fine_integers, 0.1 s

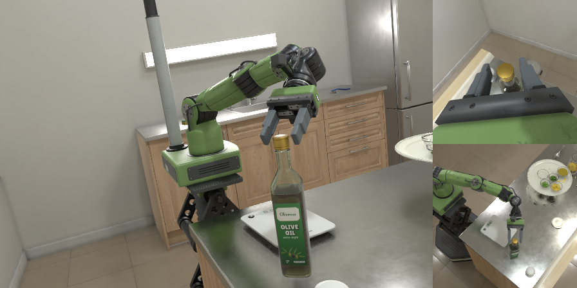R -6 -672 294, -67 -53 -52, -62 78 0, 54. Camera -332 -1328 460, 28 94 -22, 94 -31 -16
-592,-67206,29441,7087,-20192,3989,5395

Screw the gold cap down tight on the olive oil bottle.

-568,-67209,29494,7180,-20122,4022,5831
